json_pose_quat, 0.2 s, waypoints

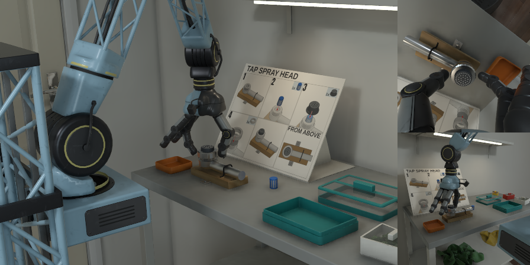R 540 221 79, 0 0 -100, -51 86 0, 67, tips 0 -46 176, 30 124 157, 0 44 178, -30 123 159. Camera -428 -1311 628, 51 82 -27, 84 -54 -5
{"arm": {"position": [0.540, 0.221, 0.079], "rotation": [0.001, 0.265, -0.964, -0.002], "gripper": 0.067, "thumb": [0.000, -0.046, 0.176], "index": [0.030, 0.124, 0.157], "middle": [0.000, 0.044, 0.178], "ring": [-0.030, 0.123, 0.159]}}

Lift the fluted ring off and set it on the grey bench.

{"arm": {"position": [0.541, 0.221, 0.079], "rotation": [0.002, 0.068, -0.998, 0.002], "ring": [-0.030, 0.125, 0.157]}}
